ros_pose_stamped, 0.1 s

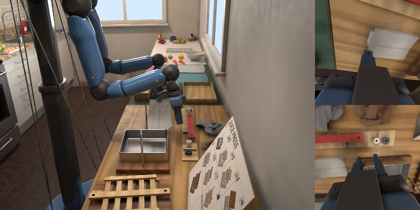R 475 -299 139, 16 -2 -99, -7 -100 1, 36. L 438 70 98, 0 -7 -100, -17 -98 7, 2. Base. Camera 232 -1426 709, 12 91 -40, 99 -14 -3
right_pose: {position: {x: 0.4751, y: -0.2989, z: 0.1395}, orientation: {x: 0.996, y: -0.034, z: 0.081, w: 0.009}}
right_gripper: {position: 0.0362}
left_pose: {position: {x: 0.4383, y: 0.0704, z: 0.0983}, orientation: {x: 0.996, y: -0.086, z: 0.002, w: 0.033}}
left_gripper: {position: 0.0025}
base: {forward: 0.0000, left: 0.0000, turn_left: 0.000}

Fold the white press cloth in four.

right_pose: {position: {x: 0.4747, y: -0.3124, z: 0.1431}, orientation: {x: 0.995, y: -0.042, z: 0.087, w: 0.010}}
left_pose: {position: {x: 0.4354, y: 0.0492, z: 0.1135}, orientation: {x: 0.996, y: -0.086, z: 0.001, w: 0.021}}
left_gripper: {position: 0.0003}
base: {forward: 0.0002, left: -0.0001, turn_left: 0.000}
